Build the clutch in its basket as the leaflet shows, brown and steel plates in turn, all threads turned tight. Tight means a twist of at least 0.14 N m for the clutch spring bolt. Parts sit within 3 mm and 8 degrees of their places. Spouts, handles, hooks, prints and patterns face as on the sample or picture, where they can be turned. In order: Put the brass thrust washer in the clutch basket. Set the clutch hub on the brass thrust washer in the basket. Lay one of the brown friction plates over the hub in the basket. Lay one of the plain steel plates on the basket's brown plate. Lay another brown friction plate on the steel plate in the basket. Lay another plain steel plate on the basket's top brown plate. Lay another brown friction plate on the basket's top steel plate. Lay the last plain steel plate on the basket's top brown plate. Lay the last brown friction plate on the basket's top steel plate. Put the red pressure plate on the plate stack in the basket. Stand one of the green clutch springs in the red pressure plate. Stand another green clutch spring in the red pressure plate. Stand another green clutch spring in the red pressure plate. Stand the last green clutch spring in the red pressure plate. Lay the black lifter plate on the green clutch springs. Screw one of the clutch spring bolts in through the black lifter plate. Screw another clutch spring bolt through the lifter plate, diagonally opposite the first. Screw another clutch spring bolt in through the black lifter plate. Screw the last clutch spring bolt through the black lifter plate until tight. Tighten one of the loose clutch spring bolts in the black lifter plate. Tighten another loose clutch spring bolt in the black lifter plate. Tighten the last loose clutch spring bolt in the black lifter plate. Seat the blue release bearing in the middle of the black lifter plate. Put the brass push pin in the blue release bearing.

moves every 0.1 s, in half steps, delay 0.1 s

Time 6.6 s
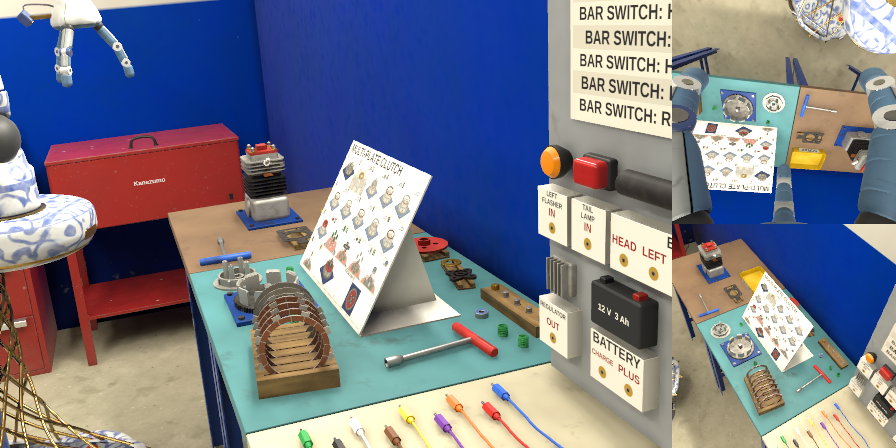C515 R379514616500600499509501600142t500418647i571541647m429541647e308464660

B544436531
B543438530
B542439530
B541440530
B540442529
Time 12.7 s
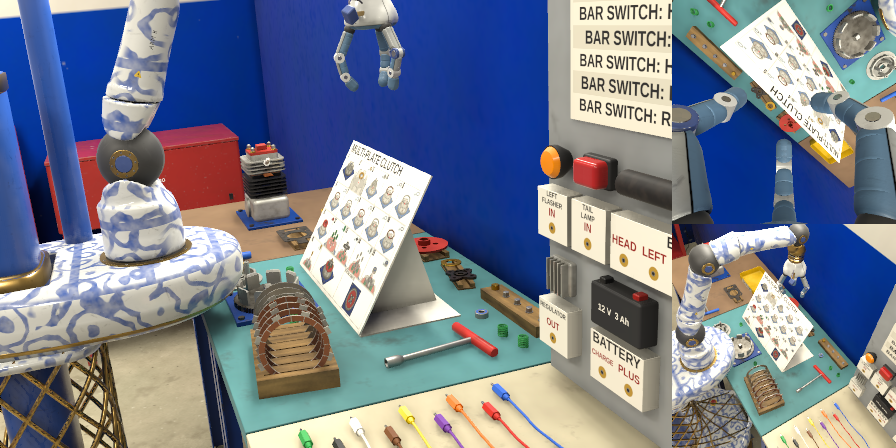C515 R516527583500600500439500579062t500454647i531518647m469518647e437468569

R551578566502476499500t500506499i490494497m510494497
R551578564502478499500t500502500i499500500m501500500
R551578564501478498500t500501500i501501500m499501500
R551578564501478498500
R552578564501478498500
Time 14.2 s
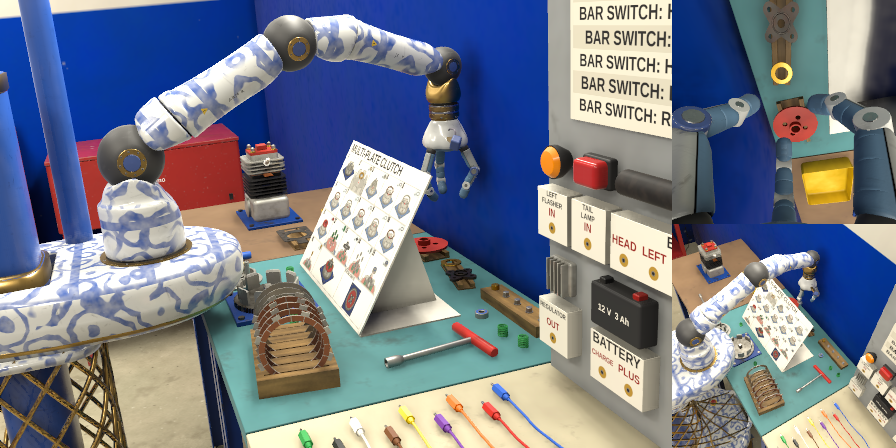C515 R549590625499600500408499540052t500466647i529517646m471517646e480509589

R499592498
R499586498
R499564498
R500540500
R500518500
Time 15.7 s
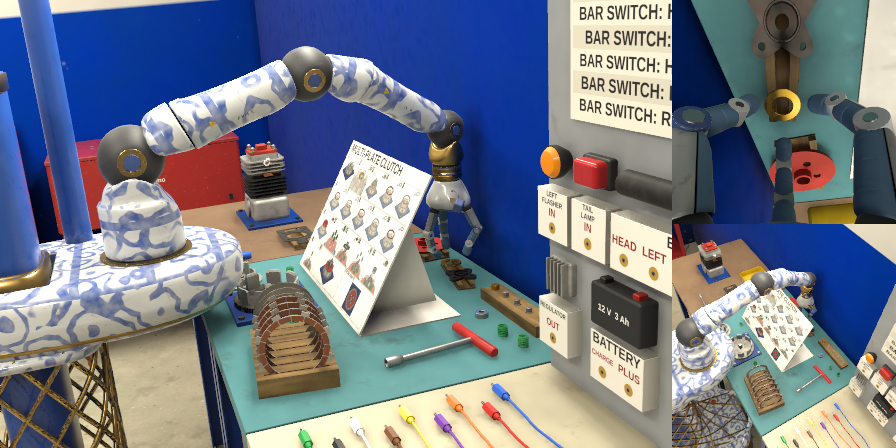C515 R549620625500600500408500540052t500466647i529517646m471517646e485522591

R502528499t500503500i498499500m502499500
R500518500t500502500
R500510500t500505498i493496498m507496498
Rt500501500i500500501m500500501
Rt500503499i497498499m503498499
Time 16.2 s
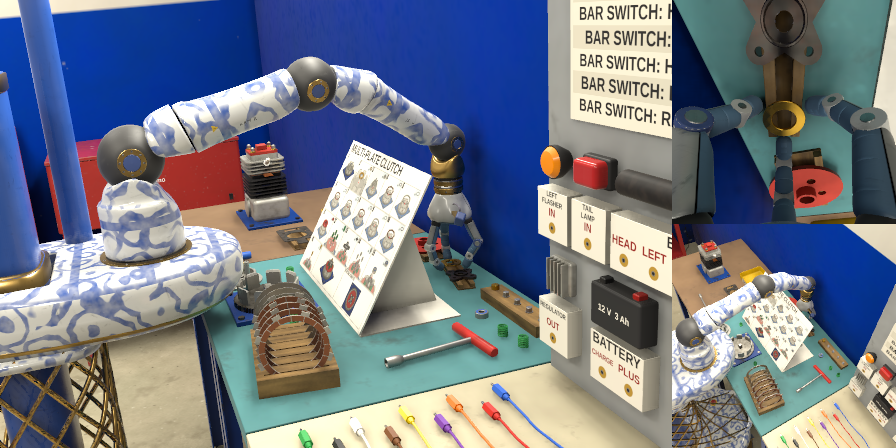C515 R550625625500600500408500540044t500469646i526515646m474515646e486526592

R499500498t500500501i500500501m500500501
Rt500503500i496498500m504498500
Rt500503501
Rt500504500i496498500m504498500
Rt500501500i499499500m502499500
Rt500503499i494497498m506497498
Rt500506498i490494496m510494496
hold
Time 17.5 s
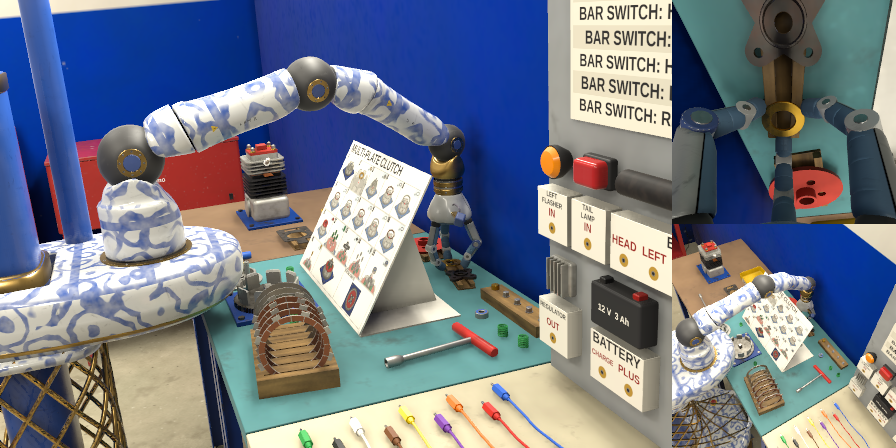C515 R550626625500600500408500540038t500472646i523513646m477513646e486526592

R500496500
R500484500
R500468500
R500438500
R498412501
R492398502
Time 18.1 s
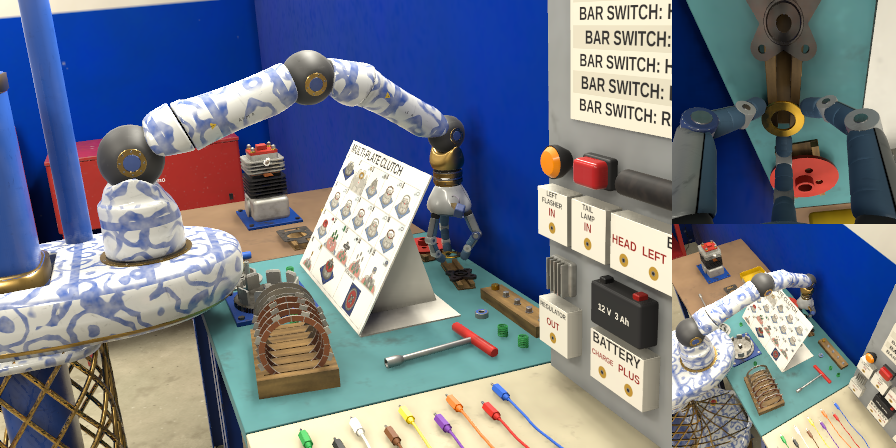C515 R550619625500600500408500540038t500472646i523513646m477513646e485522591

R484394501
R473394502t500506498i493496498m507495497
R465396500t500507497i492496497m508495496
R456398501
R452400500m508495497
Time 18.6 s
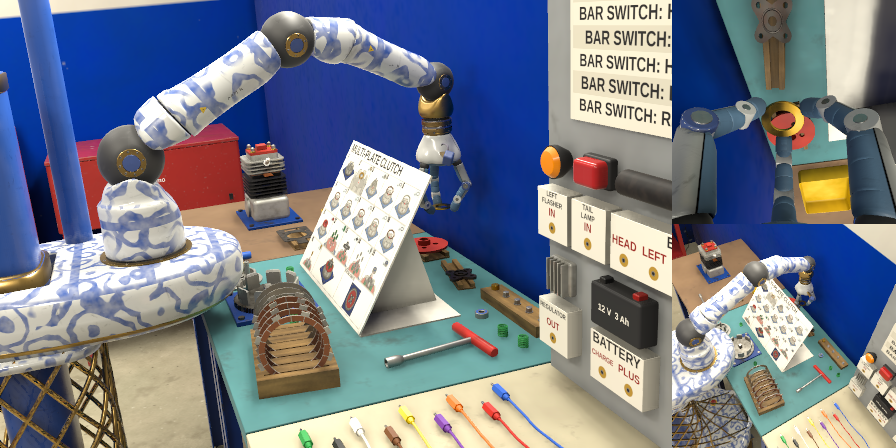C515 R545592626501600500409500540037t500472646i523513646m477513646e477504588

R452402500i492495497
R452402500
R448408499
R441414497
R431428493e434444488
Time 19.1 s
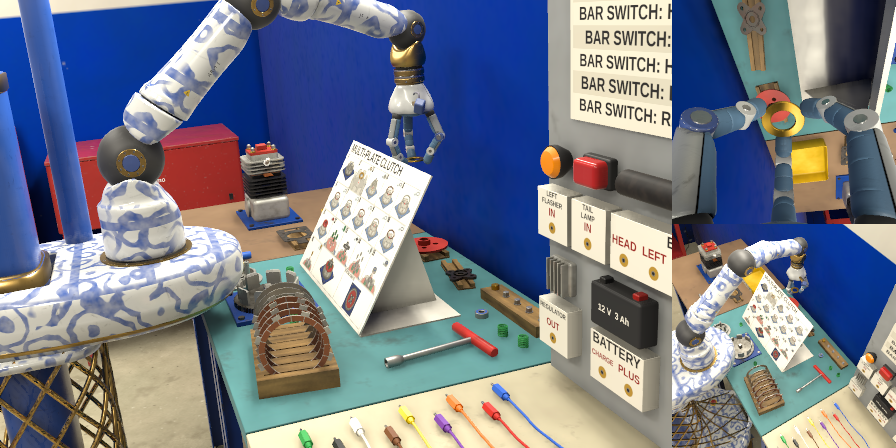C515 R532567625501600500409501540037t500473646i522513646m477513646e464487584

R424446491
R416472490
R414498486
R416526485
R419546489
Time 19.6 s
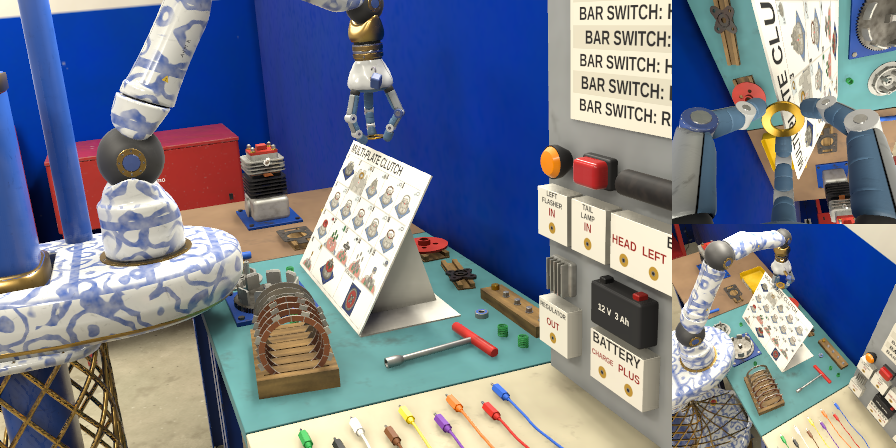C515 R512556623501600500409501540037t500473646i522513646m477513646e446473580

R424566489
R428576490
R431582492
R431584492
R431584492
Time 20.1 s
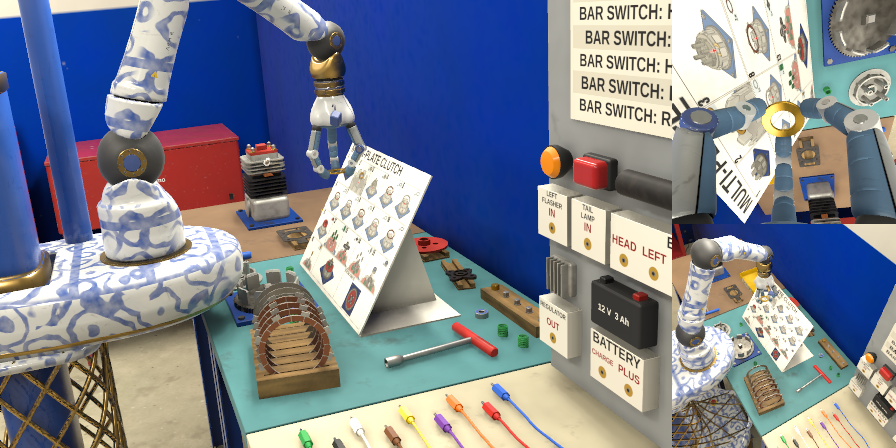C515 R492573620500600500408500540037t500473646i522513646m477513646e437469578

R431584492i493494497m509496497
R433582493
R439580491
R450572492
R458562494
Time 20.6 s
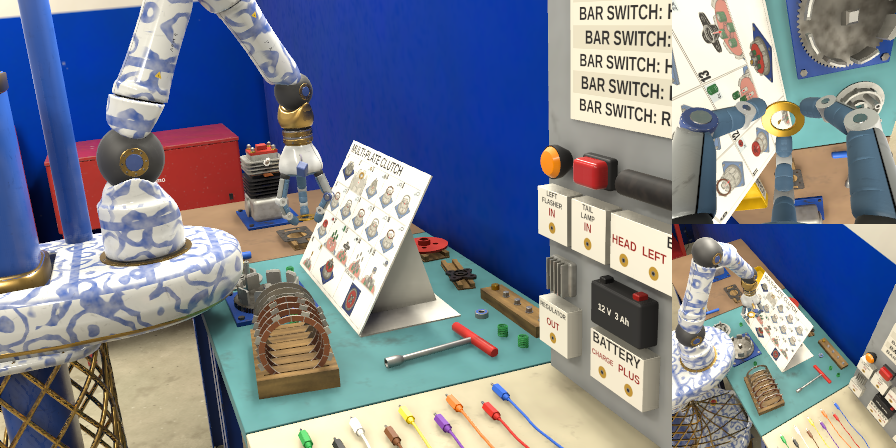C515 R475596618500600500408500540037t500473646i523512646m477513646e439471581

R472546496
R483530499
R493514498
hold
hold
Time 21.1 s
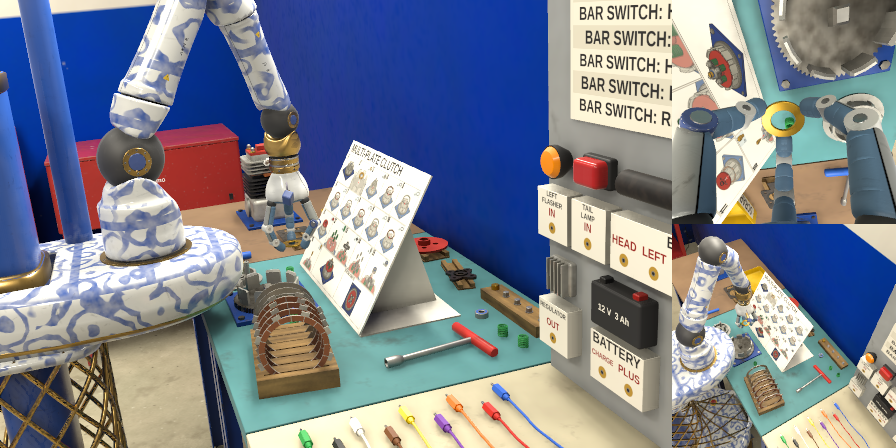C515 R468607617500600500408500540037t500473646i523512646m477513646e443474586

R500498500i492496497m507495497
hold
B495495500
B487487500
B479478501
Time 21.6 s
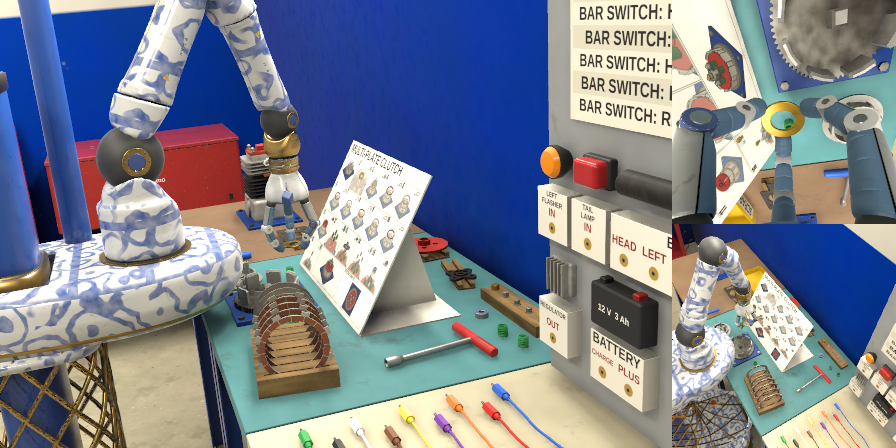C515 R468607616500600500408500540037t500473646i523513646m477513646e443473585

R497498497499500498500 B473473501
R500500500 B471470501
B471471500
B476475500
B482482500
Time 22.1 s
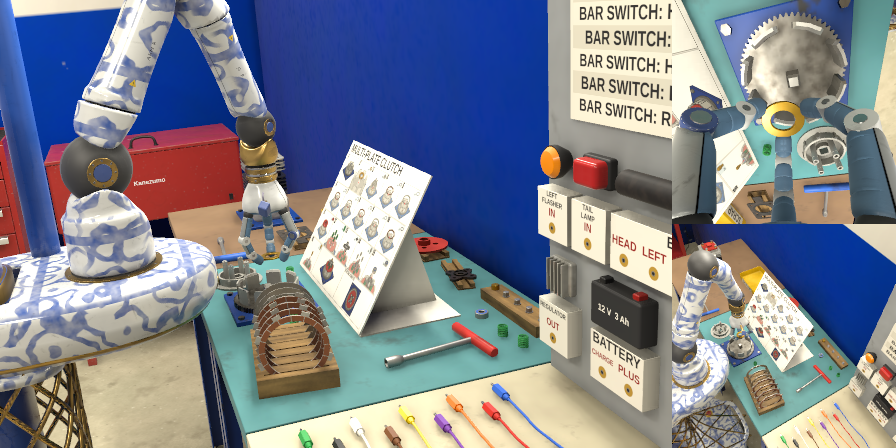C515 R458606598501600500408501540037t500473646i523513646m477513646e434473569

B491491501
hold
hold
hold
hold
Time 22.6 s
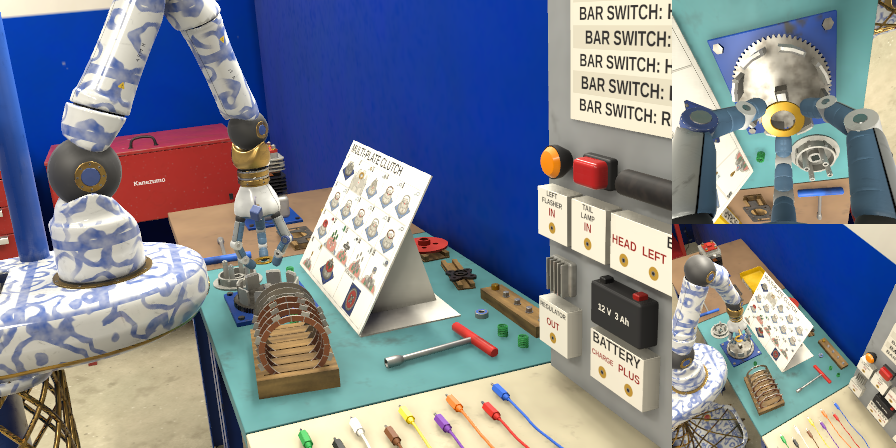C515 R456607594501600500408501540037t500473646i523513646m477513646e431473563

hold
hold
R500506500
R499514498
R501524498
R501530496
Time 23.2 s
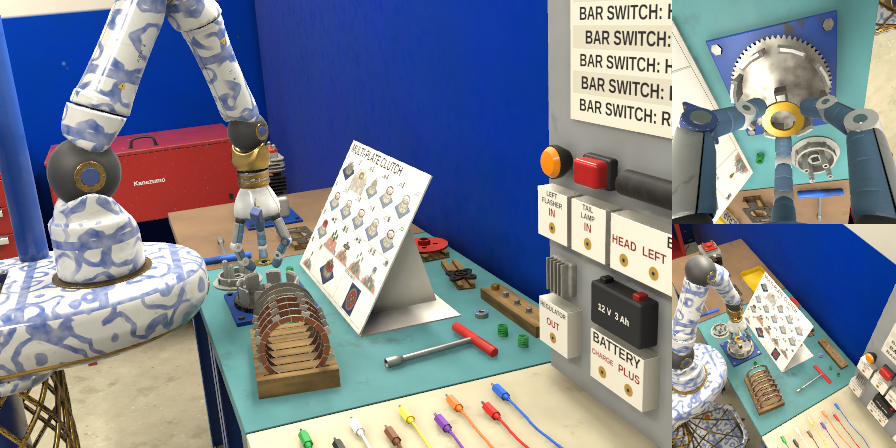C515 R456608594500600500408501540037t500473646i523513646m477513646e432474564

R501528496
R501520498500502500500
hold
R500502500
hold
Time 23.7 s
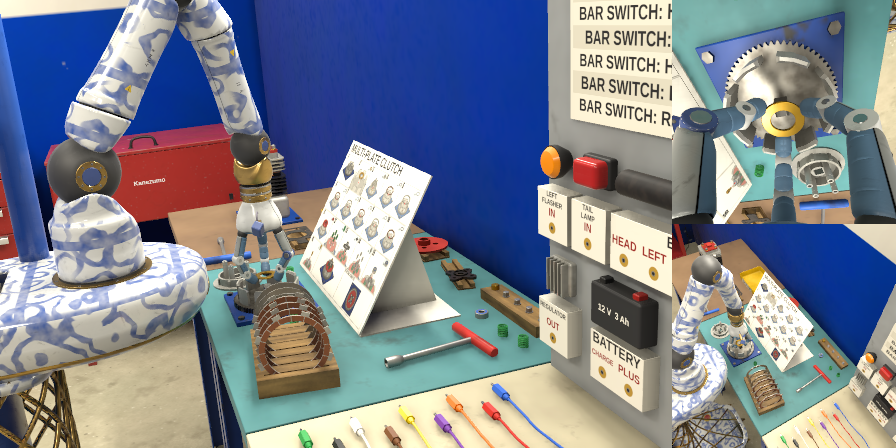C515 R456614594500600500409500541037t500473646i523513646m477513646e436477567

hold
R501504502502500499500
R501510502
R501518504502500501500
R501524504
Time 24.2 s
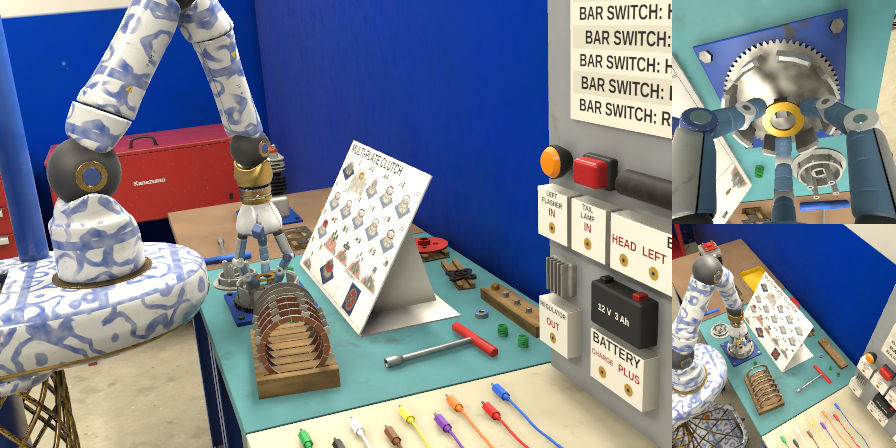C515 R456615594500600500409500541037t500473646i523513646m477513646e436478568

R502526501502500499500
R500526500
R500520500
R500514500
R500508500
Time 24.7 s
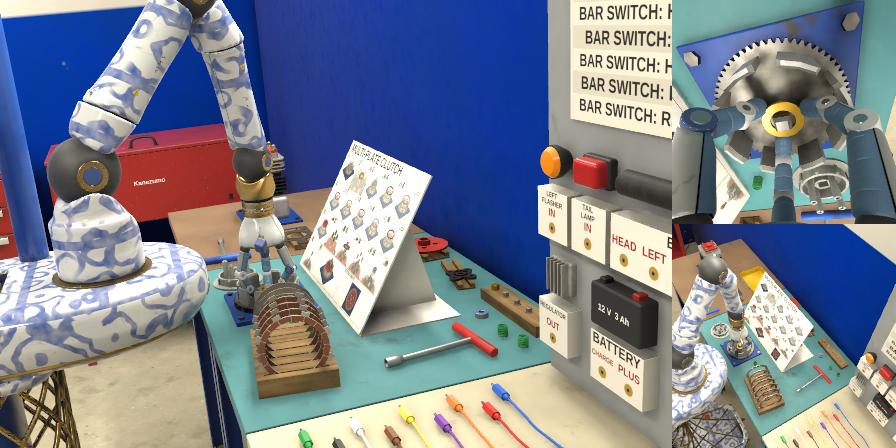C515 R457622595500600502409500540037t500473646i522513646m477513646e441482572

hold
hold
Rt500505498i494496497m506497498
R500498500t500502499i498499499m502499499
Rt500499500i501500500m499500500
Rt500499500i501501500m499501500
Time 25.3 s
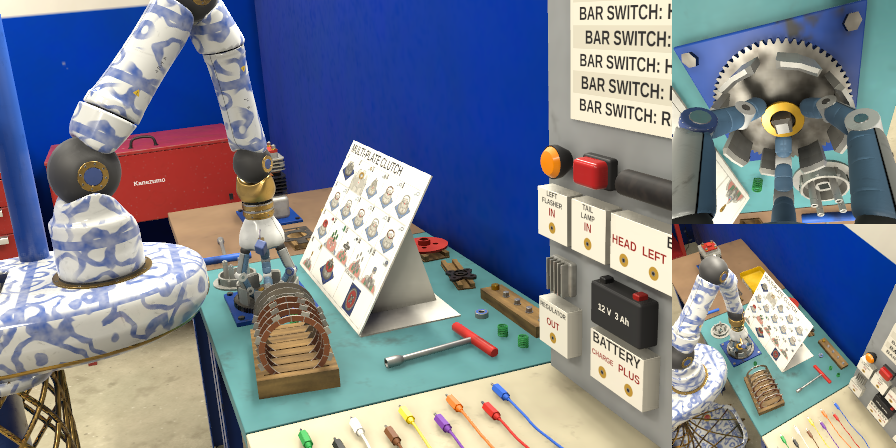C515 R457622595500600502409500540038t500472646i523513646m476513646e441483573

Rt500498500i502501500m499501500
Rt500498500i502501500m498501500
Rt500496500i504502500m497502500
Rt500498500i505503500
hold
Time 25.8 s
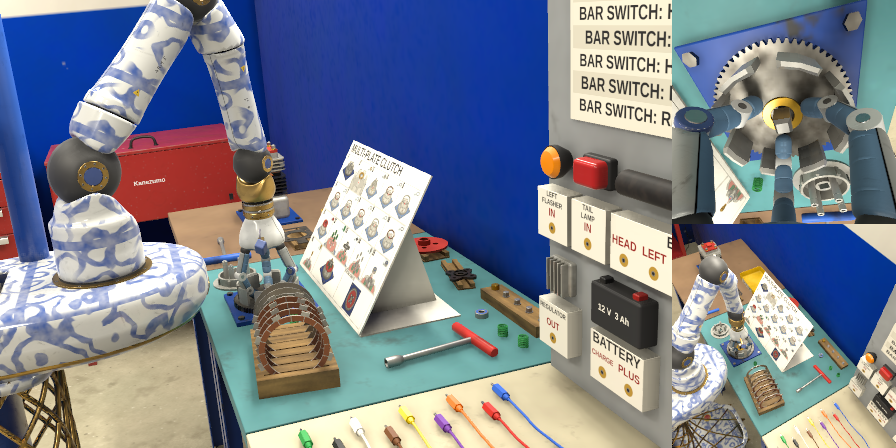C515 R457622595500600502409500541043t500468646i524513645m474514646e441483573

Ri506503501m497501500
Ri507503501
Ri507504502m496501501
Ri508504502m495502501
hold
Ri508504502m494502501
R498498499
R498492499i509504501
R498482499i509504501m493502501
R496466501
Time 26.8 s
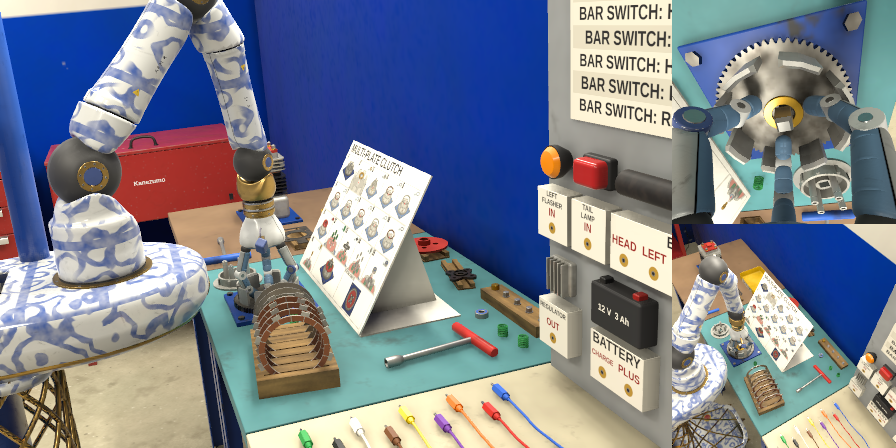C515 R457621595500600502409500540046t500468646i527514646m473515646e441482572

R493452506500498500500i507504501m496502500
R489452518i502502500m501500500
R479460535501496502500t500496501m499502500
R469474555501492504500t500490501i504503500m495505500
R458486569499490504500t500484501i509506500m489507500
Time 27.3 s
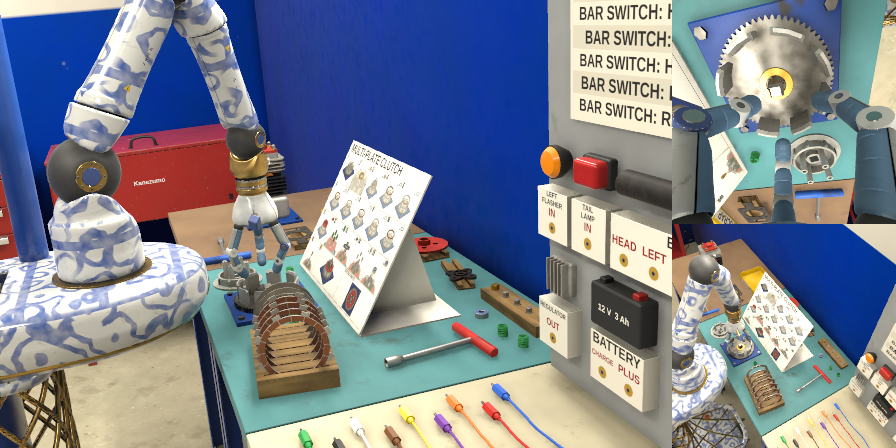C515 R453610600500600502408499538056t500466646i533519647m468517647e434476567

R453494579499490504500t500482500i513508500m486509500
R448498584502490506500t500485500i513508500m486508500
R449502582502490506500
R453506574501492504500
R460514562501492504500t500498500
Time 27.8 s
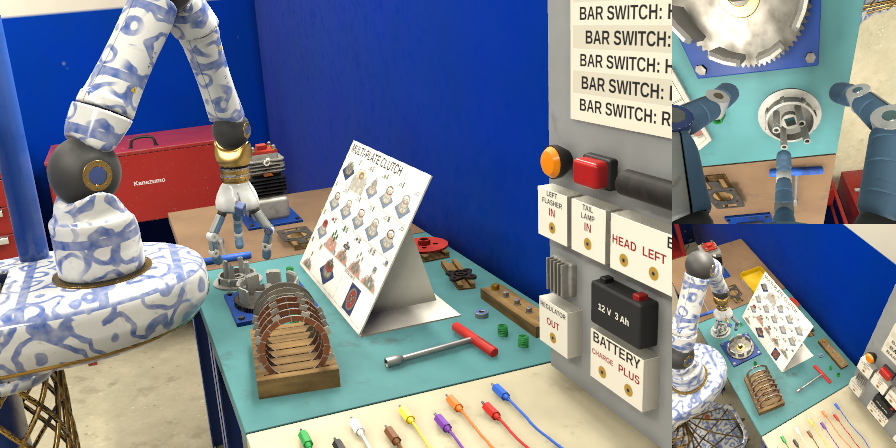C515 R441609620496600501405496530096t500444647i549528647m452528647e431478576

R470520547
R483520528502496501500
R492516515
hold
R500502500
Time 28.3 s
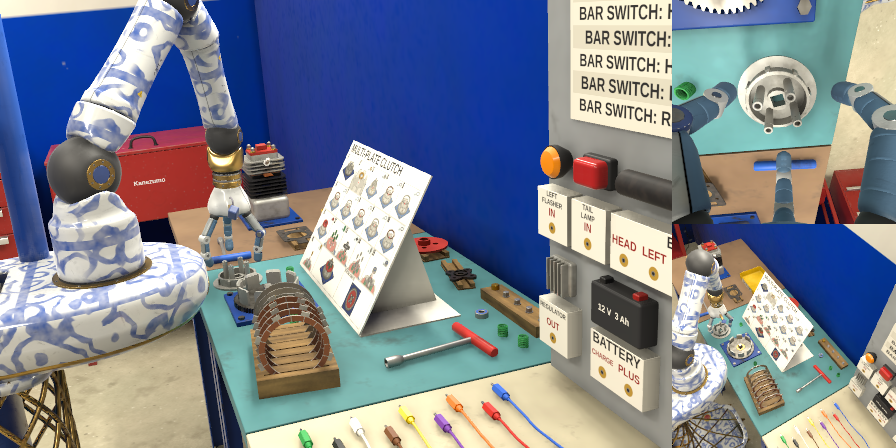C515 R435614629494600502404494526098t500443647i549528647m451528647e431483584

hold
hold
R500506500
R502514501
R504526505498500501500
R504534507
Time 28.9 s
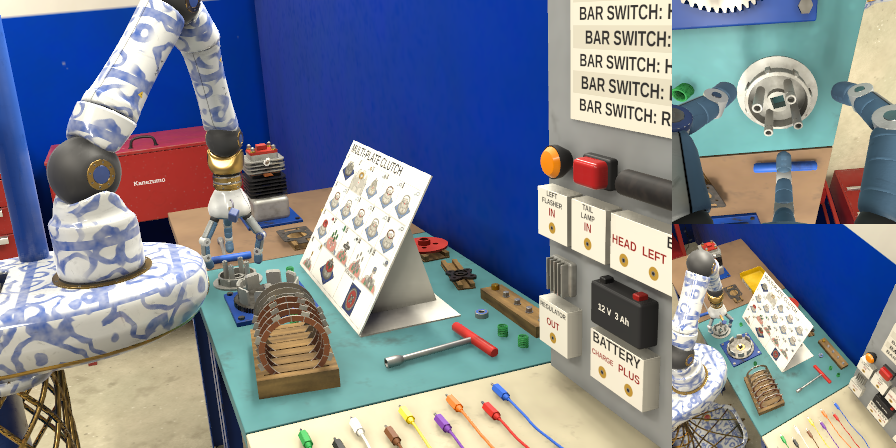C515 R435615629494600502404494526098t500443647i549528647m451528647e432484586

R504534507
R503528503
R500524500
R498518501t500503500i499499500m502499500
R500514500t500505500i497498500m504498500
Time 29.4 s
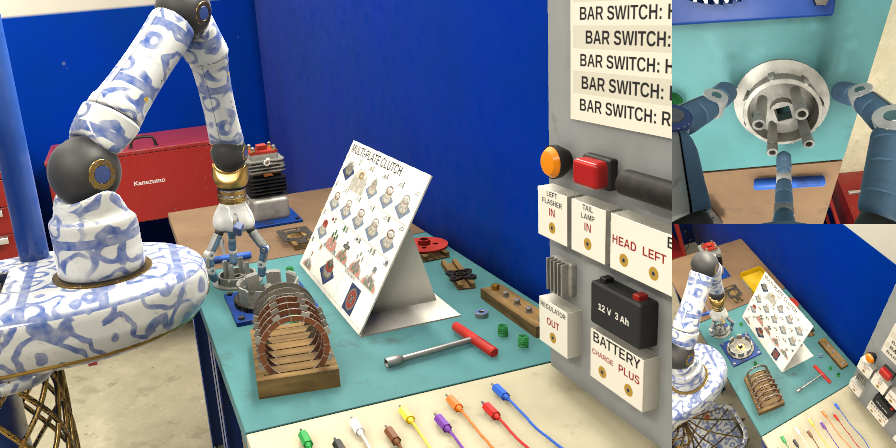C515 R436623631494600501404494526098t500443647i549528647m451528647e434490591

R502508499
Ri497498500
R500500500i496498500m505497500
Rt500507499i489494499m511493499
Rt500514498i482490497m519489497
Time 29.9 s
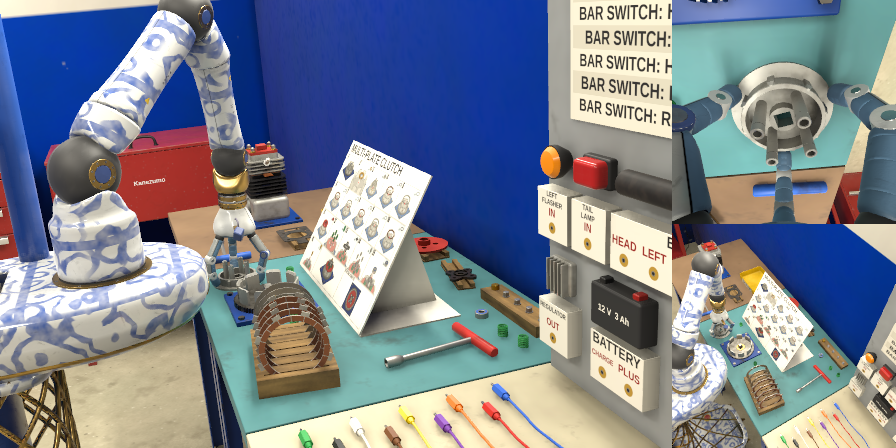C515 R436625631494600501404494526089t500448647i546526647m455526647e435491592

Rt500519497i478487495m522487495
Rt500521496i479488494m523487494
Ri479488495
Rt500519497m522486494
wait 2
R500490500
R500478500e489484491
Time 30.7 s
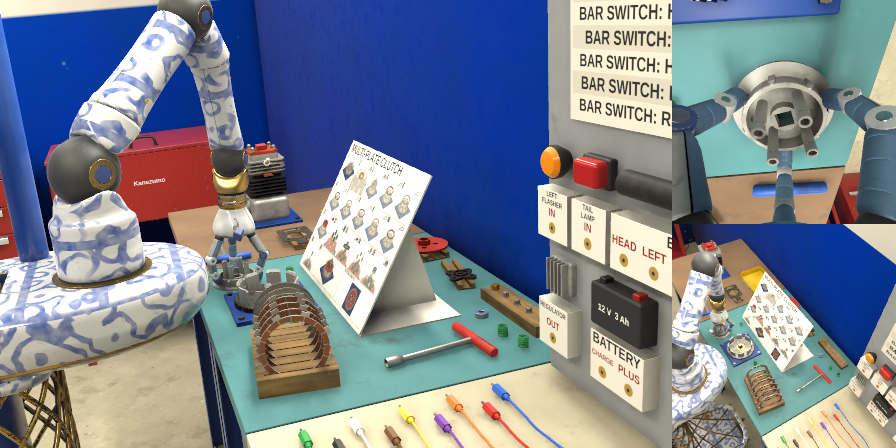C515 R436625631494600501404494526076t500453646i539523646m461523646e435491592

R500460500e485472479
R500444500
R504438493
R509440483500502500500
R521454465500506500500
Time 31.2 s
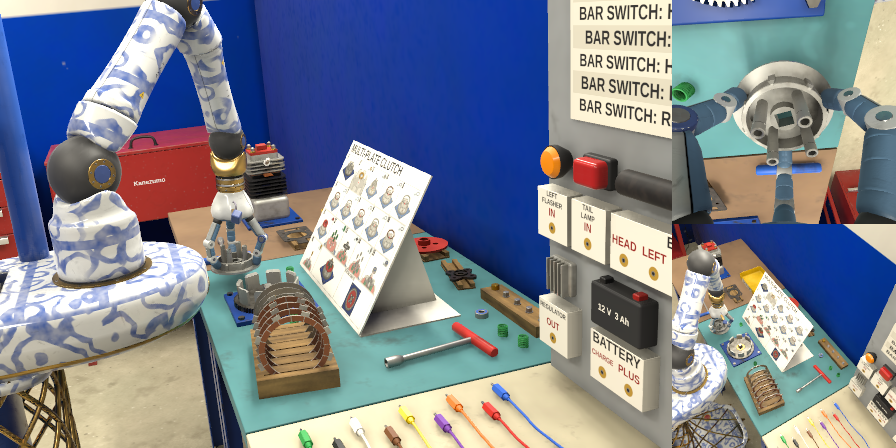C515 R436615630494600501404494526076t500453646i539523646m461523646e431484586

R532468447500510500500
R543484427500512500500
R548494417500514500500
R551498412500514500500
R552500409498514501500
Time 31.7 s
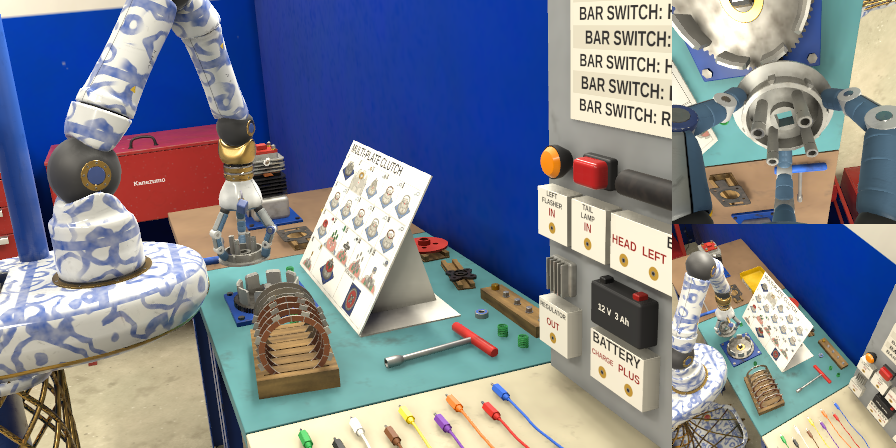C515 R445608615495600503406494535076t500453646i539523646m461523646e432477573

R546504417498514499500
R538510432498512499500m521485494
R528510454499508498500
R516506470500504500500
R506502486
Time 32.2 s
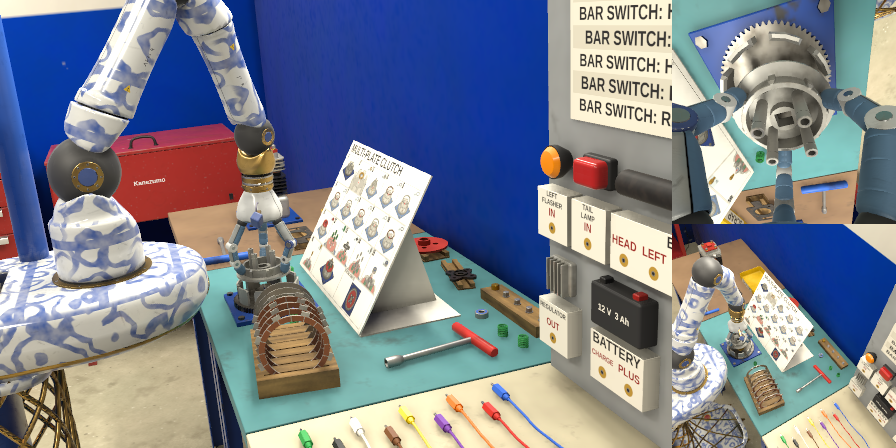C515 R456610596495600503411495544076t500452646i539523646m460523646e436476563

hold
hold
hold
R502502501498502499500
R502506501
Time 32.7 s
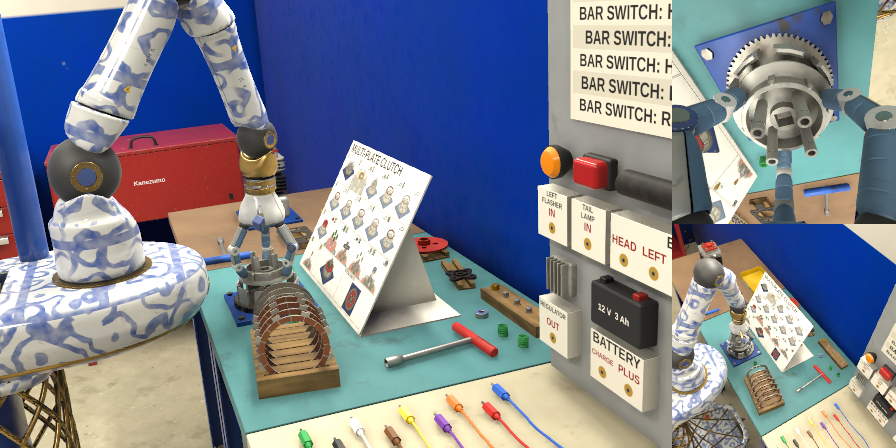C515 R457610594495600503411495545076t500452646i539523646m460523646e437476562

R502512499
R502518499
R500522500
R500522500
R500516500
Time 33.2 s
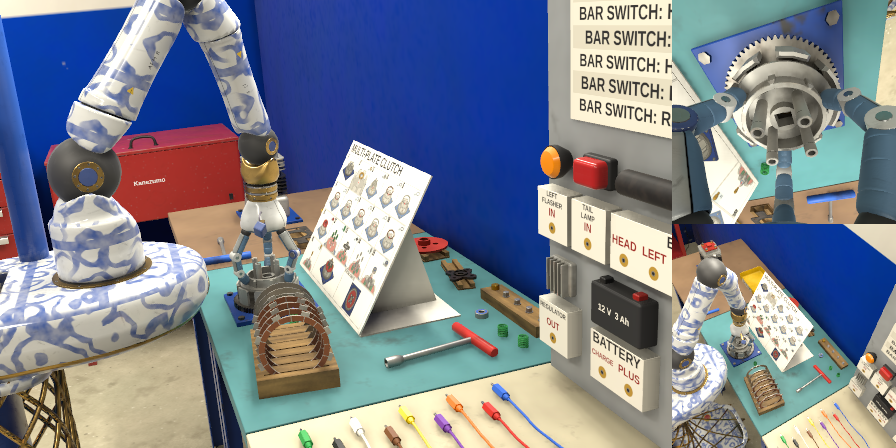C515 R457614595496600502411495546076t500452646i539523646m461523646e440479565

R500510500
R500504500
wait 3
Rt500509499i490493498m511492498
Rt500501500i500500501m501500500
Rt500499500i501501500m499500500
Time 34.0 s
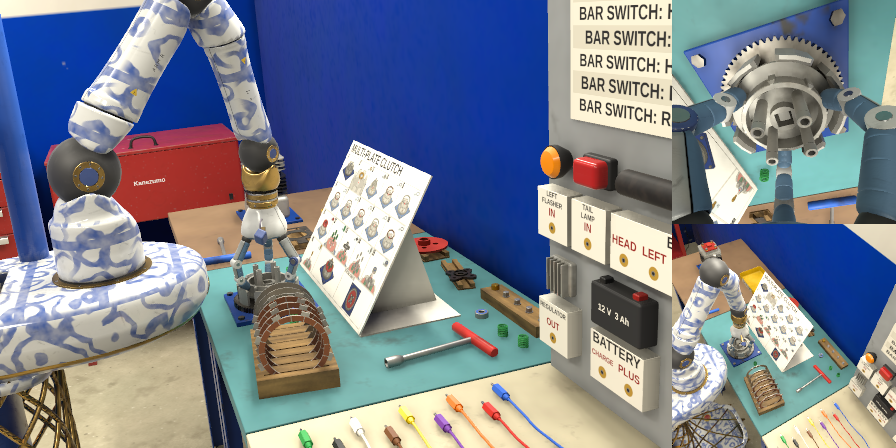C515 R457617595496600502411495546077t500452646i539523646m460523646e441480567

Rt500499500i501501500m499501500
Rt500498500i501501500m498501500
Rt500497500i504502500m496502500
Rt500498500m496502500
Rm495503500
Ri504502500m495503500
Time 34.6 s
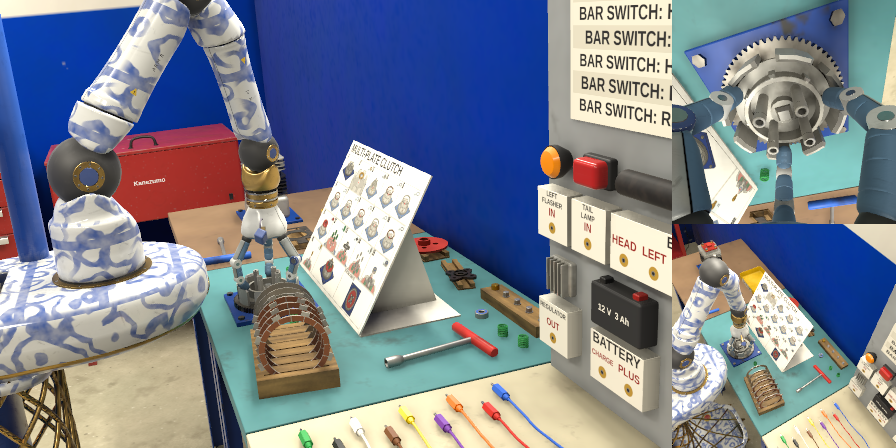C515 R457617594496600502411495546082t500449647i542525647m459524646e441480567

Rt500499500m494503500
R500500500i505502500
Rm493503500
Ri506503499m492504500
hold
Ri506503500m491504500
Ri507503500
Rm490505500
R500494500
R500484500t500499500i508504500m489505500
R499468502
R499450502i503501500
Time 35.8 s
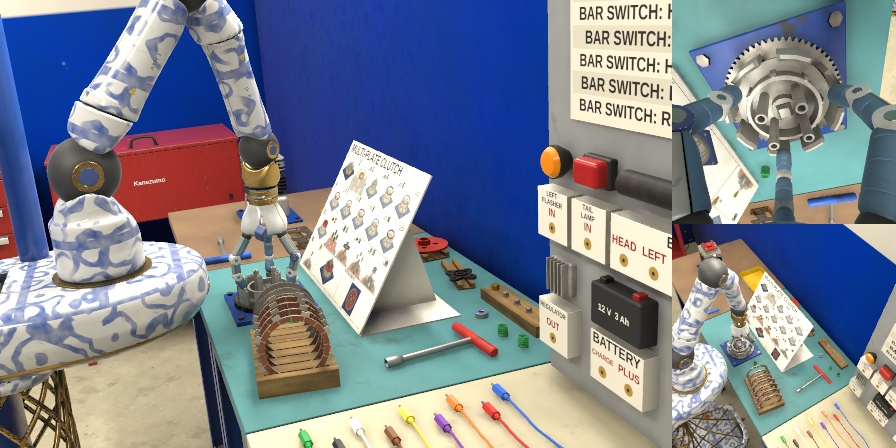C515 R457615594496600502411495546092t500448647i548528646m452527647e440479565

R500446500t500501500i497498500m501500500
R500456500i495498500m506497500e466478483
R501476502m507497500
R501490502
hold
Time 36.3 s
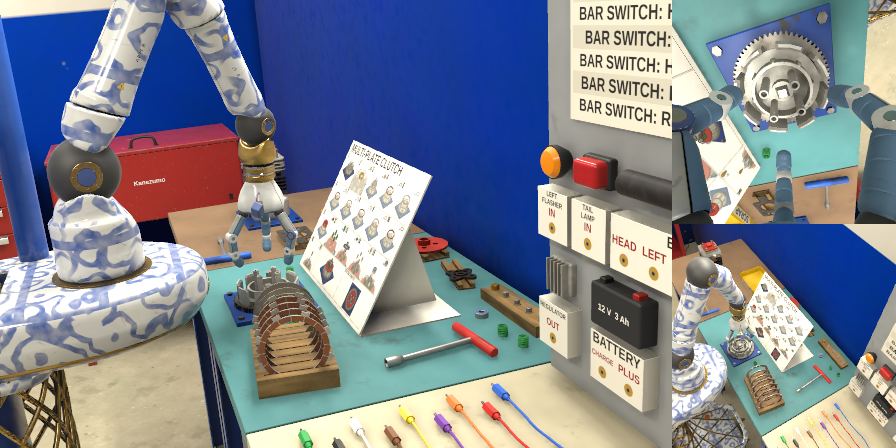C515 R457604595496600502411496546089t500449647i545527646m454527646e432473560

hold
Ri500499500
B501504500
B504514500
B508525501
B509529501
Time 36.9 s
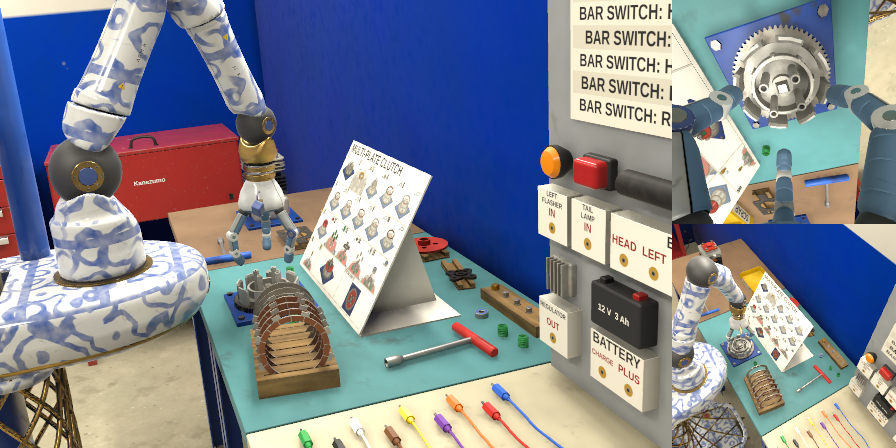C515 R457604598496600502411495546088t500449647i545526646m455526646e432473562

B507522501
hold
hold
hold
hold
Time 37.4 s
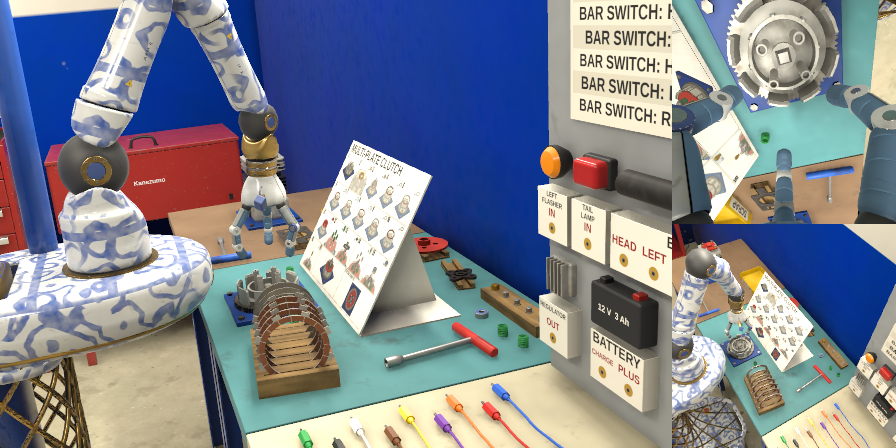C515 R457604606496600502411495546088t500449647i545526646m455526646e432473572

hold
hold
R501492496
R501484489500502500500
R504474472500508500500
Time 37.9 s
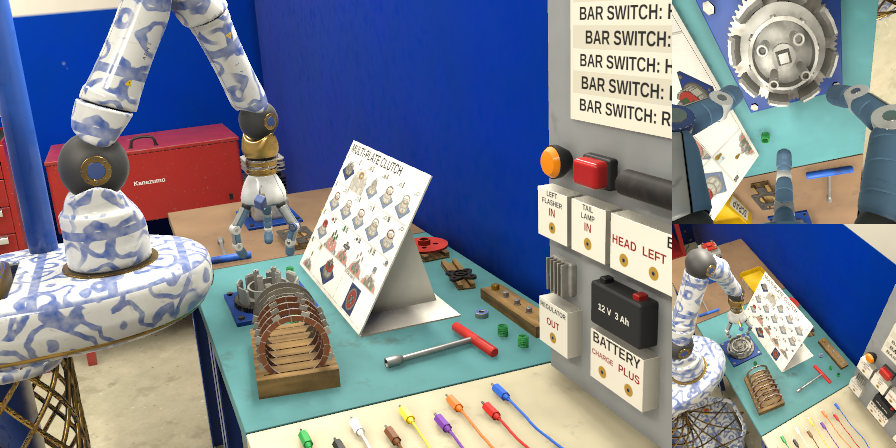C515 R457603605496600502411496546088t500449647i545526646m455526646e432473571

R511470453500514500500t500503500i497499500m502498500
R516472428499520498500t500508500i492496500m507496500
R517478409499524498500t500512500i489494500m510494500
R518482399498528499500t500512500i490494500m510494500
R519484396498528501500t500512500i490494500m510494500
